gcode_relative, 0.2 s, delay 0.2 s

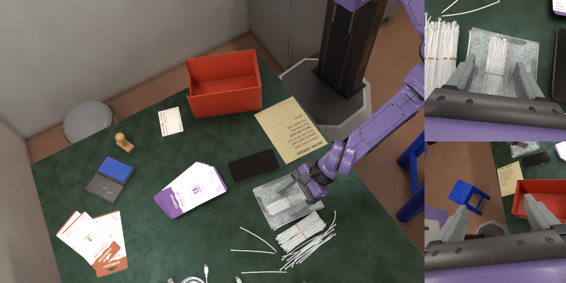R 416 -22 380, 2 77 -64, 95 -21 -22, 94. L 653 461 20, 70 -17 -70, -24 -97 0, 66. Camera 937 733 1068, -19 -47 -86, -80 59 -14

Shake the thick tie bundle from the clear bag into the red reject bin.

T2 G91 G1 X-0.5 Y0.0 Z3.9 A0.0 B-0.6 C-0.3 S66.0
